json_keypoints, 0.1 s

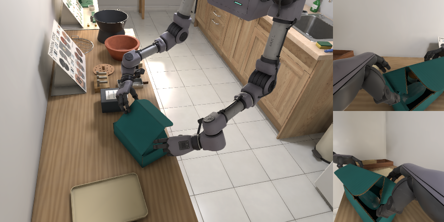R 466 -115 927, 1 69 -72, 90 31 32, 83, tips 15 -2 124, 25 93 125, 5 98 125, -11 40 66, -27 37 59. L 482 144 929, 6 -70 -71, -95 18 -25, 71, tips 16 -3 124, 24 -89 125, 5 -89 125, -11 -40 66, -27 -37 60. Base. Camera 976 657 1748, -51 -54 -67, -77 63 8
{"right": {"points": [464.2, -198.2, 1013.6, 419.8, -130.9, 910.9, 511.8, -99.0, 943.5], "thumb": [14.6, -1.9, 124.2], "index": [24.8, 93.4, 125.3], "middle": [5.0, 98.0, 124.5], "ring": [-11.3, 40.2, 65.6], "little": [-27.0, 37.5, 59.4]}, "left": {"points": [475.1, 227.4, 1014.4, 438.6, 151.8, 917.4, 525.2, 135.6, 940.1], "thumb": [15.6, -3.2, 124.0], "index": [24.3, -88.7, 125.1], "middle": [5.0, -89.5, 124.9], "ring": [-11.3, -40.0, 66.1], "little": [-27.0, -37.4, 59.6]}, "base": [0.0, 0.0, 0.000]}

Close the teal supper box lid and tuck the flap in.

{"right": {"points": [470.4, -196.5, 1015.1, 415.2, -129.2, 917.4, 511.9, -97.5, 940.3], "thumb": [14.7, -1.4, 124.3], "index": [24.6, 95.8, 125.3], "middle": [5.0, 99.1, 124.6], "ring": [-11.6, 40.3, 64.9], "little": [-27.2, 37.2, 58.8]}, "left": {"points": [481.7, 225.9, 995.1, 442.3, 145.0, 903.8, 531.6, 139.2, 914.9], "thumb": [15.2, -3.9, 124.0], "index": [24.3, -88.3, 125.1], "middle": [5.0, -89.5, 124.7], "ring": [-11.3, -39.9, 66.2], "little": [-27.0, -37.4, 59.7]}}
